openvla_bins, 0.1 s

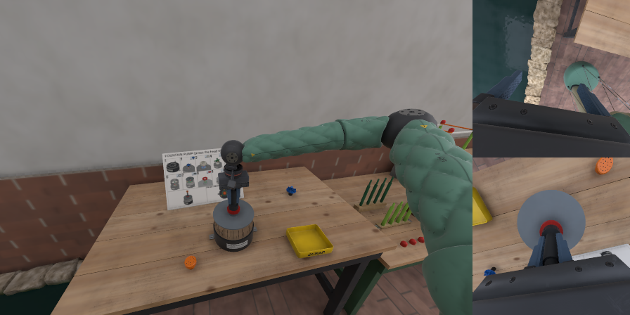R -11 170 667, 0 90 44, -98 8 -16, 21. L -632 220 225, 0 90 44, 98 -9 20, 110. Base. Camera 641, 0 -90 -44

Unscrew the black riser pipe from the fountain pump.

128 128 128 128 109 119 0 128 128 128 128 128 128 255 128 128 128
